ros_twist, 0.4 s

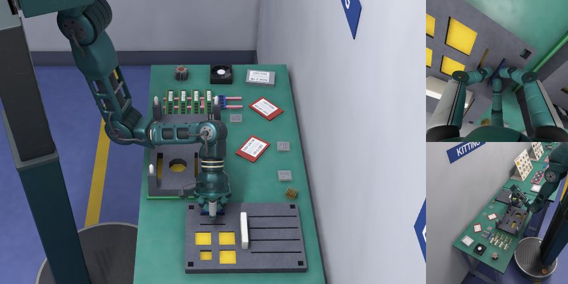R 294 -294 37, -1 -3 -100, 39 92 -3, 15, tips 0 -18 152, 12 7 151, -13 7 152. Base. Camera -128 -1233 1351, 29 64 -71, 92 -40 1

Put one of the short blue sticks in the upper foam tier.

twist: {linear: {x: 0.000, y: 0.000, z: 0.008}, angular: {x: 0.00, y: 0.00, z: 0.00}}
gripper: {position: 0.022}
thumb: {thumb_x: 0.000, thumb_y: 0.001, thumb_z: 0.002}
index: {index_x: 0.003, index_y: 0.002, index_z: 0.002}
middle: {middle_x: 0.000, middle_y: 0.000, middle_z: 0.000}
cmd_vel: {linear: {x: 0.000, y: 0.000}, angular: {z: 0.000}}
